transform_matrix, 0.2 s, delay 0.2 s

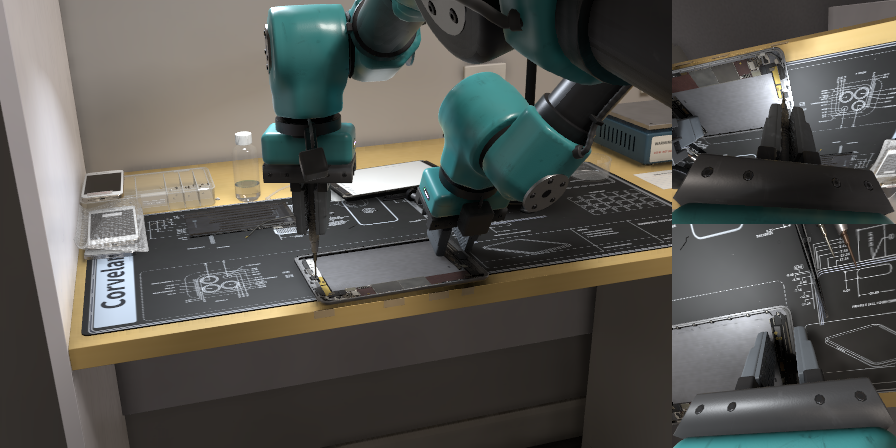R 809 -116 22, 46 -14 -88, -29 -96 0, 24. L 829 66 82, 0 0 -100, 62 78 0, 10. Camera 123 465 393, 80 -48 -37, -53 -85 -4
right matrix: 0.843 -0.285 0.455 0.809 -0.251 -0.958 -0.137 -0.116 0.475 0.001 -0.880 0.022; gripper: 0.024
left matrix: -0.784 0.621 0.003 0.829 0.621 0.784 0.000 0.066 -0.003 0.002 -1.000 0.082; gripper: 0.010

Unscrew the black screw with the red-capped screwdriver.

right matrix: 0.843 -0.286 0.455 0.809 -0.250 -0.958 -0.139 -0.116 0.475 0.003 -0.880 0.022; gripper: 0.000
left matrix: -0.176 0.984 0.003 0.830 0.984 0.176 -0.003 0.066 -0.003 0.003 -1.000 0.085; gripper: 0.000
